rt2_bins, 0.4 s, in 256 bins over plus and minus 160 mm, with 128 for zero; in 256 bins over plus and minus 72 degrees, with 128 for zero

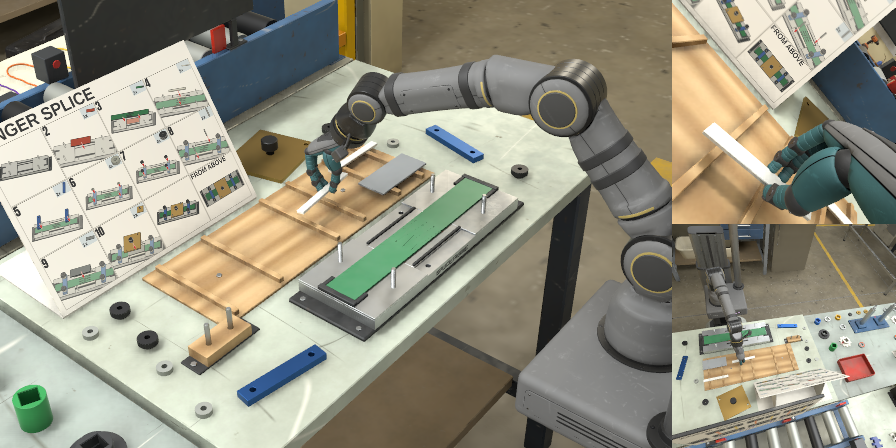R 624 78 52, -6 -3 -100, 100 0 -6, 9, tips 12 27 104, 20 49 106, 5 50 105. Base. Camera -285 1113 953, 53 -62 -58, -77 -64 -2

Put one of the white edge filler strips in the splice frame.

0 53 119 135 123 139 129 255 128 128 128 128 128 128 128 128 128 128 128 128
